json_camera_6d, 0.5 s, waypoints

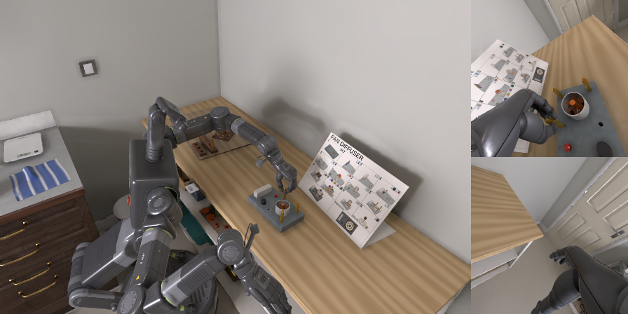R 88 404 887, 1 81 59, 87 28 -40, 96, tips 15 -12 123, 21 106 124, 4 106 125, -13 107 122, -28 104 102. L 214 144 1382, 1 81 59, -85 -30 43, 5, tips 15 -35 124, 24 -54 125, 6 -55 125, -10 -43 56, -22 -42 51. Base. Camera 1033, -1 -81 -59
{"right": {"position": [0.088, 0.404, 0.887], "rotation": [0.492, -0.518, 0.699, 0.870, 0.284, -0.402], "gripper": 0.096, "thumb": [0.015, -0.012, 0.123], "index": [0.021, 0.106, 0.124], "middle": [0.004, 0.106, 0.125], "ring": [-0.013, 0.107, 0.122], "little": [-0.028, 0.104, 0.102]}, "left": {"position": [0.214, 0.144, 1.382], "rotation": [-0.526, 0.505, -0.685, -0.851, -0.305, 0.428], "gripper": 0.005, "thumb": [0.015, -0.035, 0.124], "index": [0.024, -0.054, 0.125], "middle": [0.006, -0.055, 0.125], "ring": [-0.010, -0.043, 0.056], "little": [-0.022, -0.042, 0.051]}, "base": [0.000, 0.000, 0.000]}

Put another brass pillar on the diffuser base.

{"right": {"position": [0.088, 0.403, 0.887], "rotation": [0.492, -0.519, 0.699, 0.870, 0.284, -0.402], "gripper": 0.096, "thumb": [0.015, -0.012, 0.123], "index": [0.021, 0.106, 0.124], "middle": [0.004, 0.106, 0.125], "ring": [-0.013, 0.107, 0.122], "little": [-0.028, 0.104, 0.102]}, "left": {"position": [0.213, 0.149, 1.385], "rotation": [-0.526, 0.504, -0.685, -0.850, -0.305, 0.429], "gripper": 0.000, "thumb": [0.014, -0.042, 0.122], "index": [0.023, -0.052, 0.124], "middle": [0.006, -0.050, 0.122], "ring": [-0.010, -0.043, 0.056], "little": [-0.022, -0.042, 0.051]}, "base": [0.000, 0.000, 0.000]}
